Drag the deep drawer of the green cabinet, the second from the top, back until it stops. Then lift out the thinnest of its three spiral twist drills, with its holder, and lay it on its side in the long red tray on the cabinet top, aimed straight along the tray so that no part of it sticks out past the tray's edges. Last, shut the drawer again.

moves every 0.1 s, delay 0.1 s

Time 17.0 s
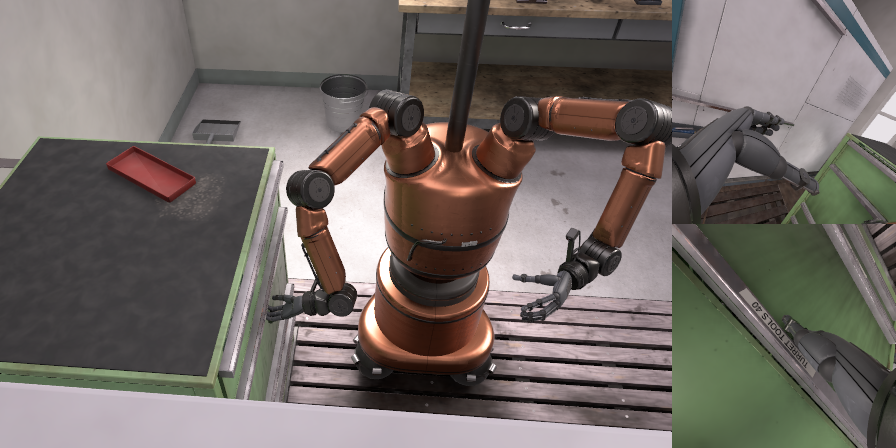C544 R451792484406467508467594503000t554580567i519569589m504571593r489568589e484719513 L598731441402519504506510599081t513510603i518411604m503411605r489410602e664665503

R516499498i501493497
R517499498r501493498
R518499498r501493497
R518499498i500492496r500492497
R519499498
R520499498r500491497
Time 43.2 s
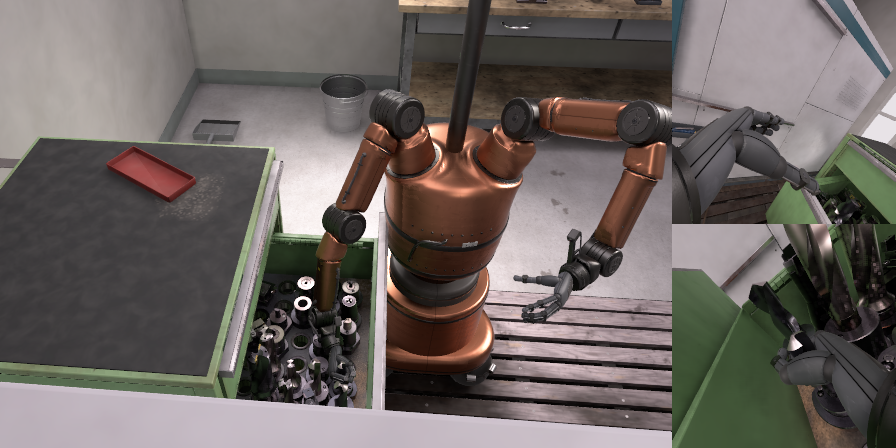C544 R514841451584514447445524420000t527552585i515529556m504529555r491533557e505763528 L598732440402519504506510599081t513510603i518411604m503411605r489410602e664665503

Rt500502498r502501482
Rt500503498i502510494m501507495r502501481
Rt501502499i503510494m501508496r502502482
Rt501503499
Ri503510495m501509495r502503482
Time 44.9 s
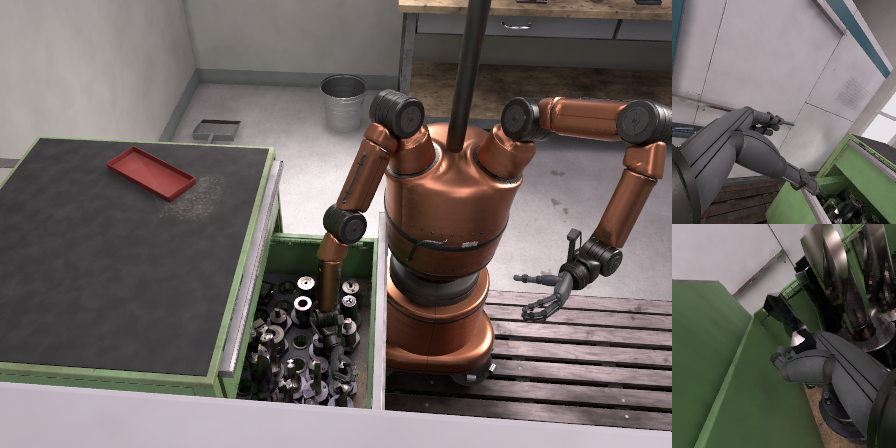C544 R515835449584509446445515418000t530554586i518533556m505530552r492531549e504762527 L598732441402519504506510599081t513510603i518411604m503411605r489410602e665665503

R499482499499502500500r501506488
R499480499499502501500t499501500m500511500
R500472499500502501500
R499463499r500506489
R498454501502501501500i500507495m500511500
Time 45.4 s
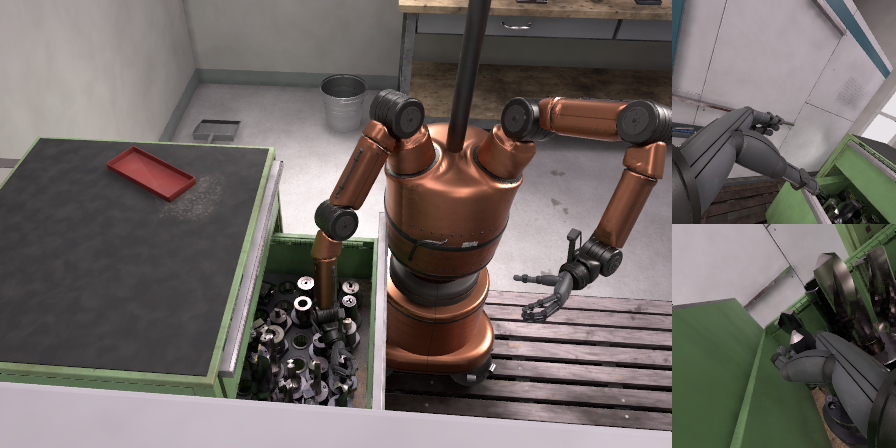C544 R515826449583504444444509418000t529555586i518534556m505531552r492531548e494752524 L598732441402519504506510599081t513510603i518411604m503411605r489410602e665665503

R498449506503501502500i500507495m500511500
R495444509502502503500i500507495m499511500
R495440511502502503500m499511501e464440505
R495440513502502504500m499511500r499507492e470441507
R495440513502502504500i501506494r499508493
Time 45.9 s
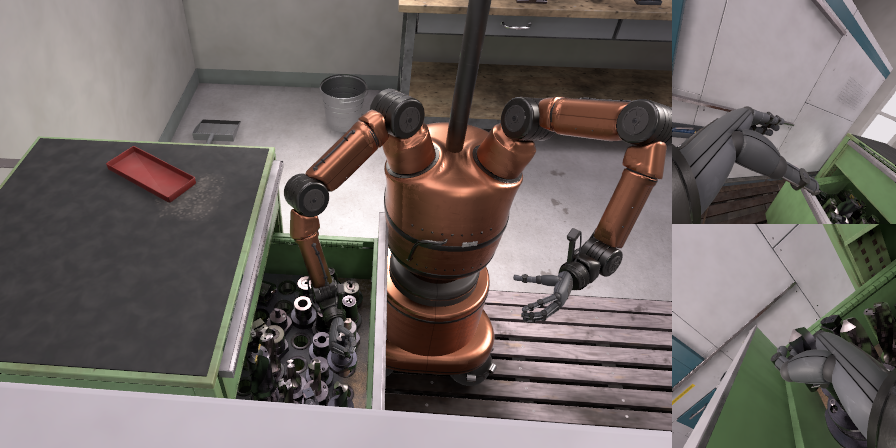C544 R513800453581505441441510420000t529555586i517535556m505535556r493529544e475725525 L598732441402519505507510599081t513510603i518411604m503411605r489410602e665665503

R495440513502502504500m500509497r499508494
R496439513502502504500i501506494r500508495
R496440514502502504500i501506493m500508496
R495442515502502505500m500507495r500508495
R493442517503502507500m500506495r499508495
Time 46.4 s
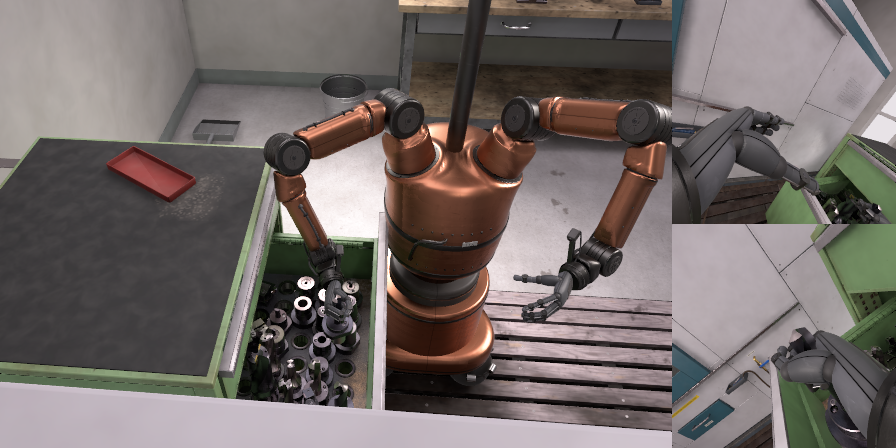C544 R510771460578507437437509423000t529555586i517535556m504537558r492529545e468696532 L598732441402519504506510599081t513510603i518411604m503411605r489410602e665665503

R490443519504503508500i500506493m500506494r499508496
R488444521504503510500i500506493m500504493
R487445522505503511500r500508497
R487444522505504512500m500503493
R487444523505504512500i501506493m500503492
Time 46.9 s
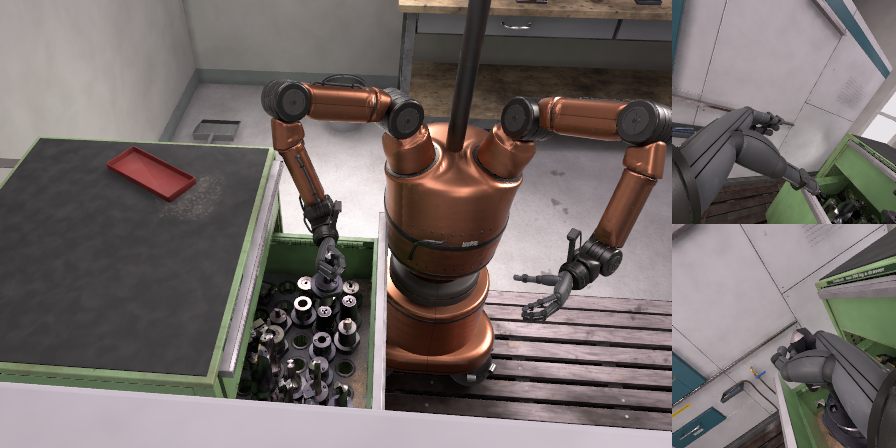C544 R504743469572519433431504427000t529555586i517534555m504538558r492529546e473663545 L598732441402519504506510599081t513510603i518411604m503411605r489410602e665665503

R486444523505503512500m500502492r500508497
R486445523506503512500
R486445523506504513500m500502491r499509498
R486444523506504513500m500502491
R486444523506503513500i501506493m500501491
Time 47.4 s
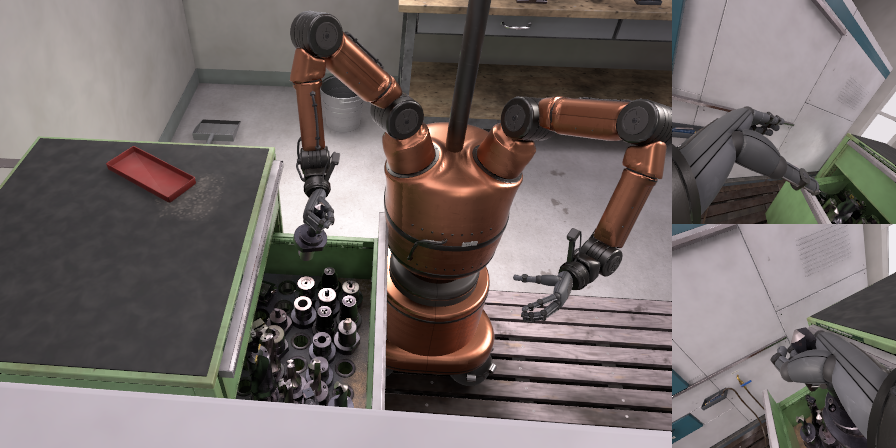C544 R496717481563533430426496433000t529554586i517534555m504537558r492530547e498633563 L598732441402519504507510599081t513510603i518411604m503411605r489410602e665665503

R485446523506503513500m500502491r500509498
R478456524506504514500m500503491
R470469525507504515500m500503490r500509498
R460483525508503515500
R453493525509503515500
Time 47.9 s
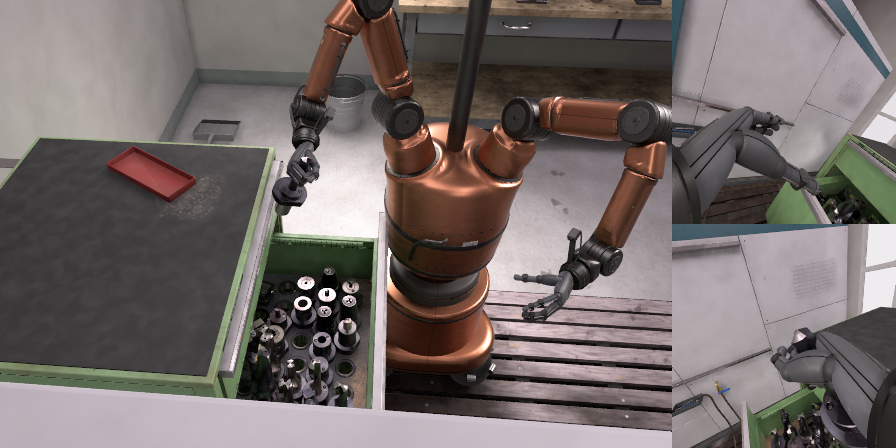C544 R484697492551548428423487437000t529554586i517534555m505535557r492531549e519624574 L599731441402519504506510599081t513510603i518411604m503411605r489410602e665665503

R451499525509503515500m500503489
R452500526509504515500
R453499526510504516500m500503489
R453498526510503516500
R452497525510503516500m500504489
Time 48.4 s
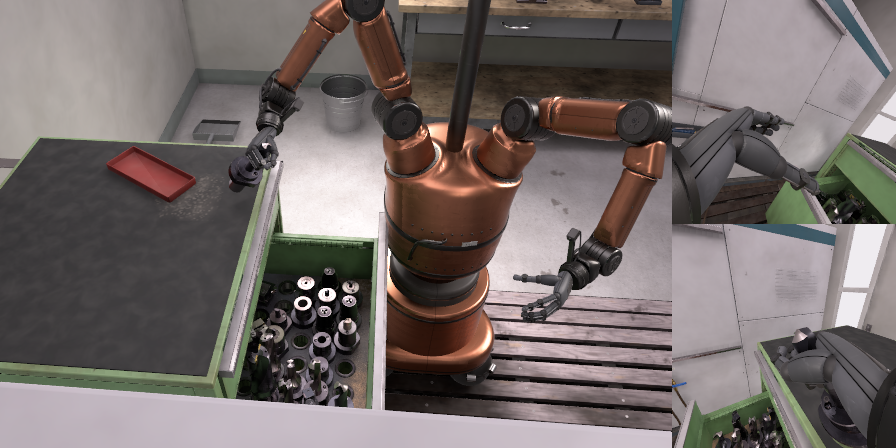C544 R457700505535564432423478440000t529554586i517534554m505534555r492531549e510627572 L598731441402519504506510599081t513510603i518411604m503411605r489410602e665665503

R452498525510504516500
R453499525510504516500
R454500525509503515500
R456503525509502514500i500507494
R457505524509502513500m499505490
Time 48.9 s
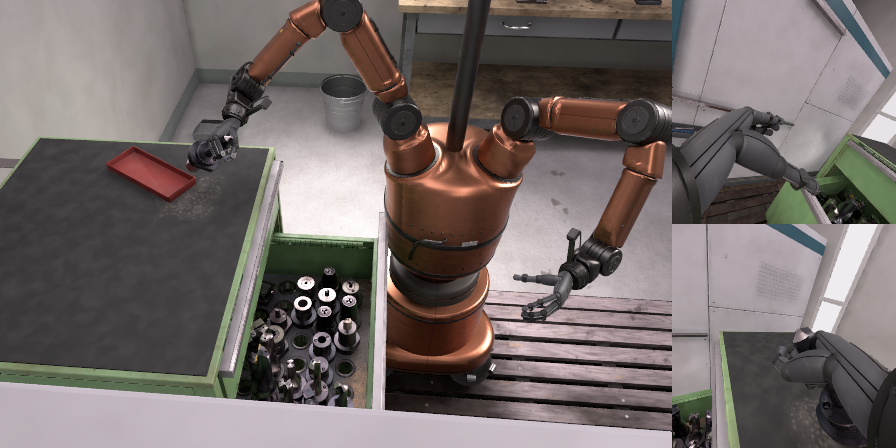C544 R430704517518575437424470442000t529554586i517534554m505533555r492531550e498633570 L598731441402519504506510599081t513510603i518411604m503411605r489410602e665665503

R459505523509502512500m499506490
R459504523508501512500
R458505524508501512500e479517503
R458505524509501512500
R458504524509502512500m500506490
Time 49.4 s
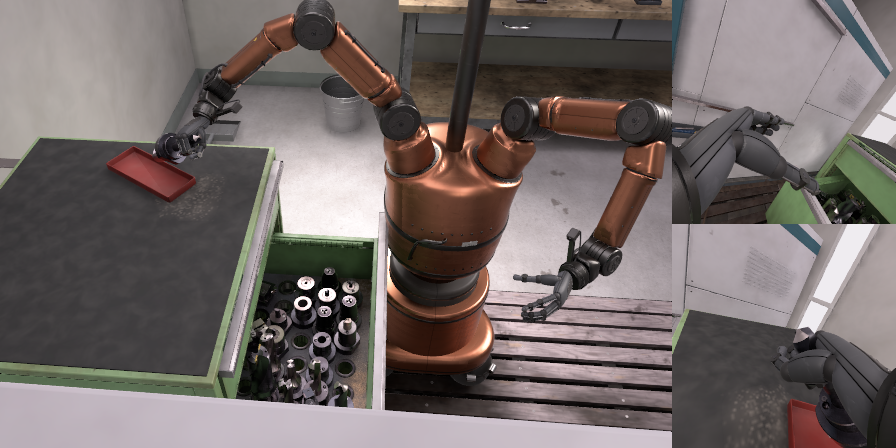C544 R407712528508582443427466441000t529554586i517534554m504533555r492531550e483644570 L598732441402519504506510599081t513510603i518411604m503411605r489410602e665665503

R459503523508502512500
R458504523509502513500
R461503522509501512500
R476497514507501510500r499508495
R492492506i501507495
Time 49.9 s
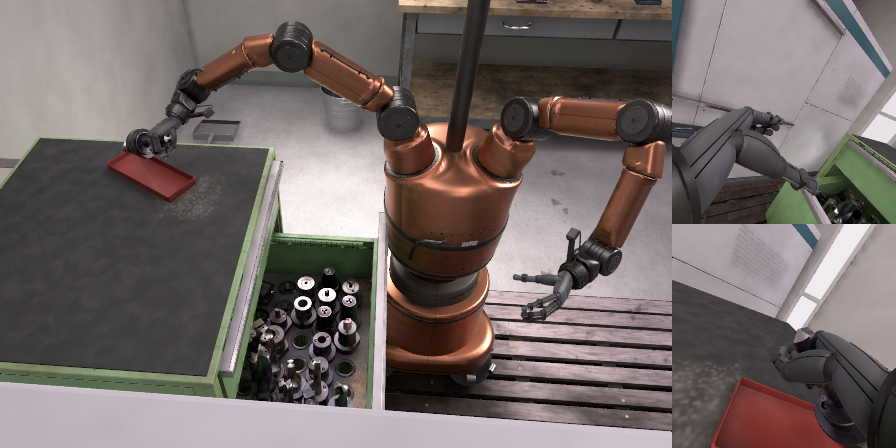C544 R385719539498586449430463439000t529554586i517534554m505533555r492531550e471659572 L598731441402519504506510599081t513510603i518411604m503411605r489410602e665665503

hold
Rm499506491
hold
R495493505505500506500
R488495509506500507500
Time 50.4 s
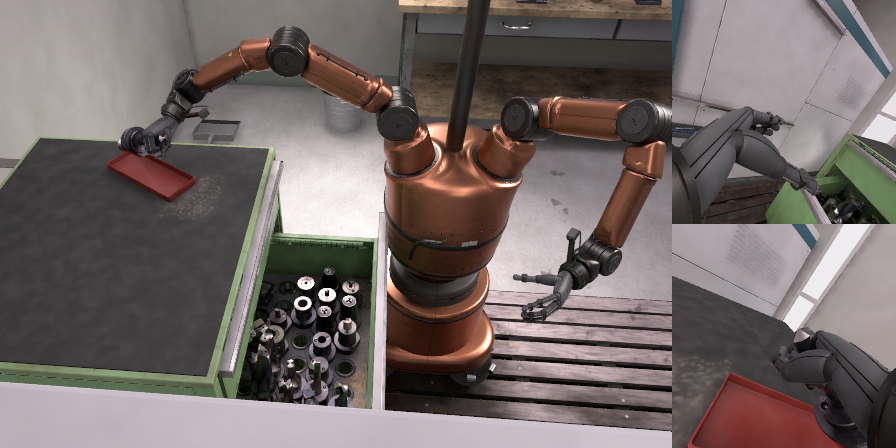C544 R384719539496586449430461440000t529554586i517534554m505533555r492530550e470660572 L598731441402519504506510599081t513510603i518411604m503411605r489410602e665665503

R488496510506500507500r500508495
hold
R500491503
hold
Ri500507495
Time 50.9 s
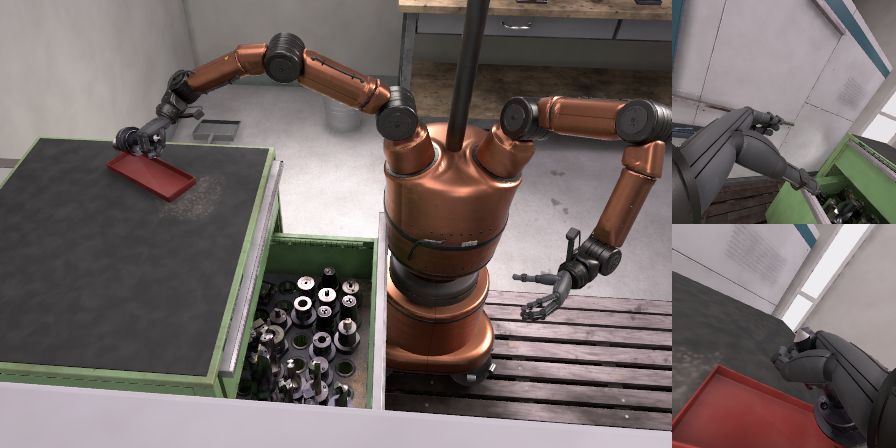C544 R379720541494587450431460439000t529554586i517534554m505533555r492530550e468664572 L598731441402519504506510599081t513510603i518411604m503411605r489410602e665665503

hold
hold
hold
hold
hold
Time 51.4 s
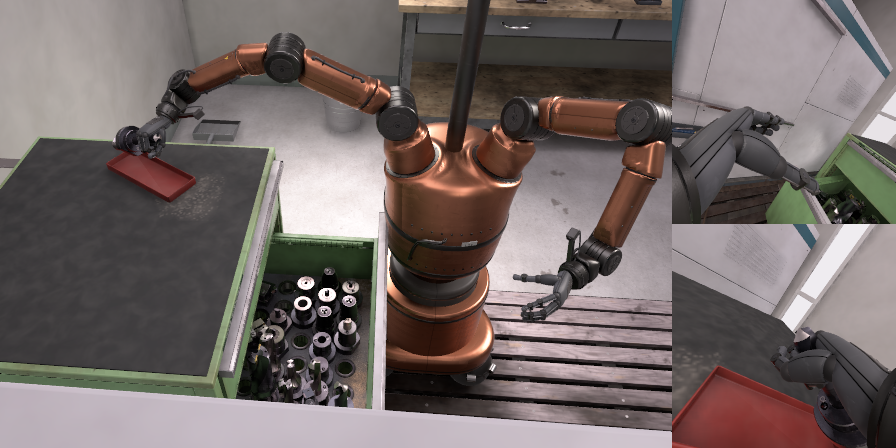C544 R379720541494587450431460440000t529554586i517534555m505533555r492530550e468664572 L598731441402519504506510599081t513510603i518411604m503411605r489410602e665665503

R502492502
R503496499505498505500
R505500496505495505500
R505503495504494505500
R504504497504495505500
R502503500505497505500
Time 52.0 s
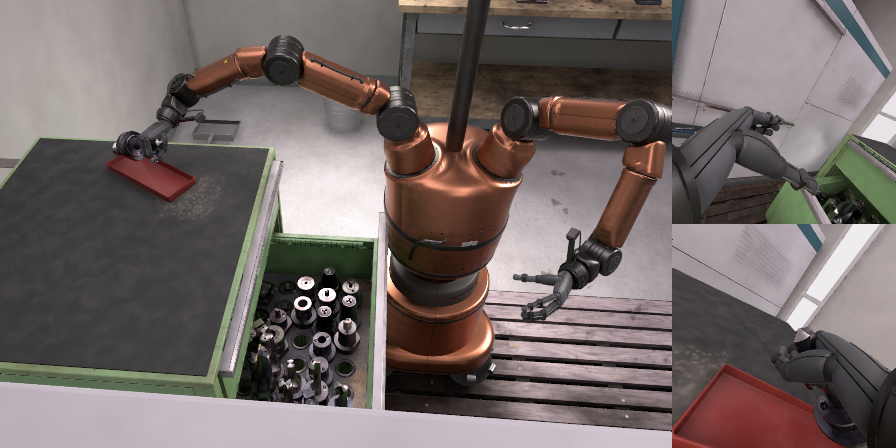C544 R381724539497586450435460435000t529554586i517534555m505533555r492530550e466667572 L598731441402519504506510599081t513510603i518411604m503411605r489410602e665665503

R501501503i500507494
R500500503
R500501503
R500501503
R501500502
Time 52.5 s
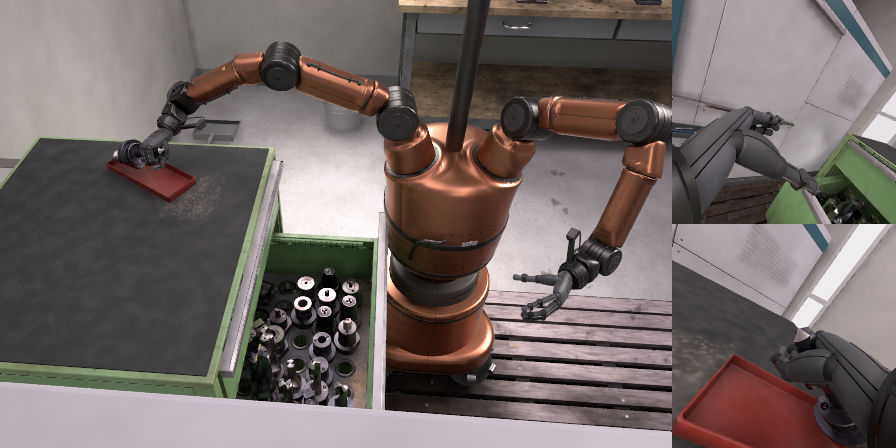C544 R381729539498587450436461434000t529554586i517534554m505533555r492530550e465670572 L598731441402519504506510599081t513510603i518411604m503411605r489410602e665665503

R502500502
R503500501
R503501501
R503502501i501507495
R503502501
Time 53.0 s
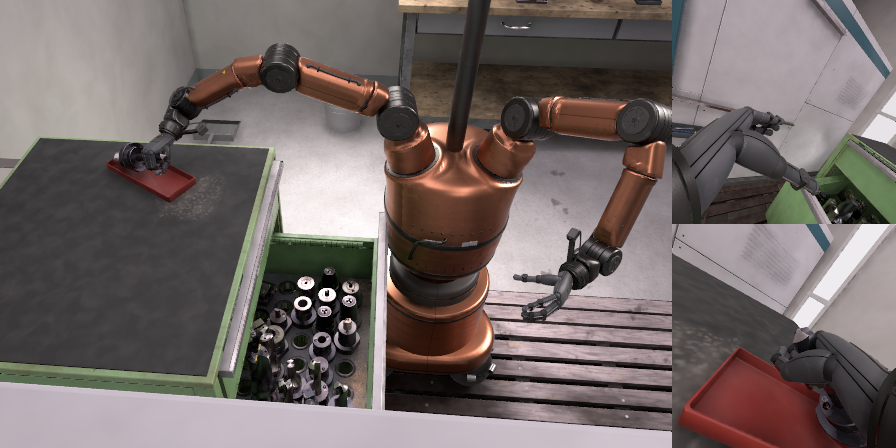C544 R381733538496587451437460433000t529554586i517534554m504533555r492531549e465670572 L598731441402519504506510599081t513510603i518411604m503411605r489410602e665665503

R502501502i501508494
R502499502
hold
Rm500506492
hold
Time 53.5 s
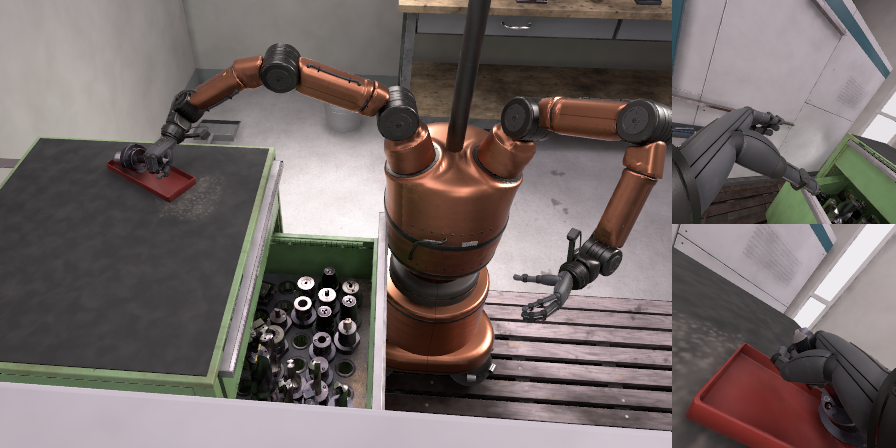C544 R382735538495588453438460432000t529554586i517534555m504533555r492531549e465670572 L598731441402519504506510599081t513510603i518411604m503411605r489410602e665665503

Ri500501500m500501499r500501500
Rt500496504i500497509m500500502r500501501
Rt497478516i500502533m500500517r500497509
Rt492457520i502527548m499523541r499510537
Rt487446513i504555540m499550544r498541550
Rt488454502i504551518r497556541
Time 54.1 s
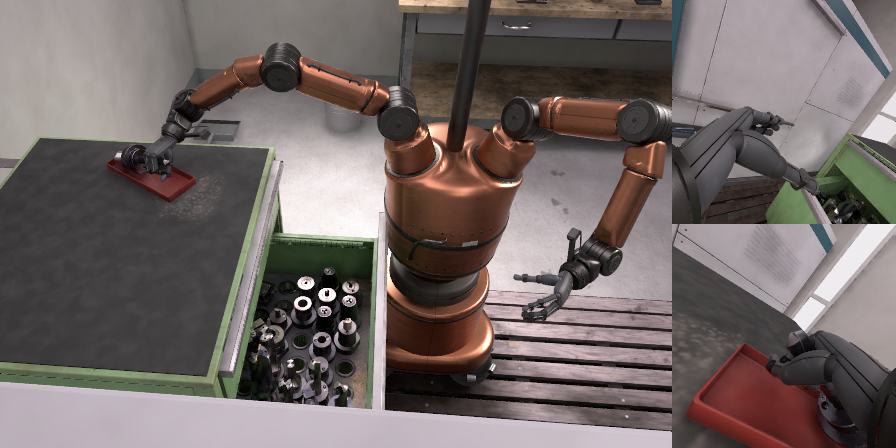C544 R382733539494588453438460433002t525527605i520543598m504540587r491529574e465669572 L599731441402519504506510599081t513510603i518411604m503411605r489410602e664665503

Rt490472497i499533500m500533509r499547517
Ri497512497m500518500
Rr500513498
hold
Rr500506499
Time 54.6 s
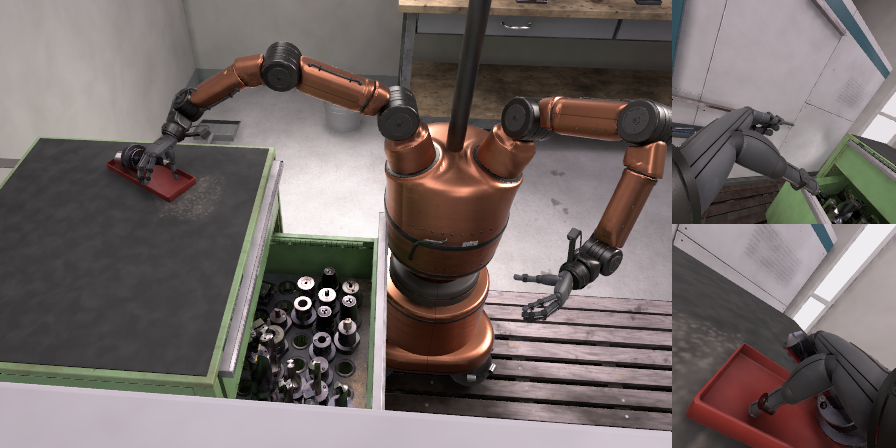C544 R382734539494588454438460432081t513490603i518589604m503589605r490586603e465669571 L599731441402519504506510599081t513510603i518411604m503411605r489410602e665665503

hold
hold
hold
hold
hold
